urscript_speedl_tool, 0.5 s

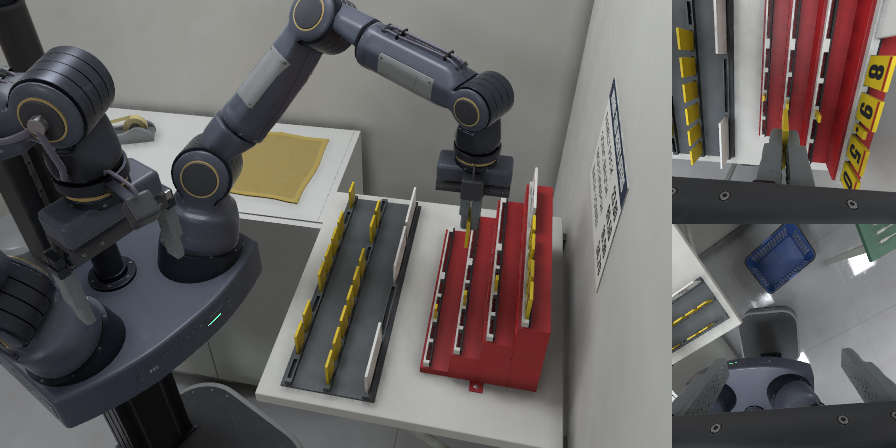R -251 502 496, 0 100 0, -64 0 -77, 110. L 177 716 808, 0 100 0, 97 0 -24, 4. Base. Camera 978, -4 66 75, 100 6 0

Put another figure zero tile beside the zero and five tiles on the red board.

speedl(in_tool([0.000, 0.001, 0.000, 0.00, 0.00, 0.00]), a=5) # right
rq_move(0) # right
speedl(in_tool([-0.162, 0.093, 0.085, 0.00, 0.00, 0.00]), a=5) # left
rq_move(255) # left
set_base([0.000, 0.000, 0.000])
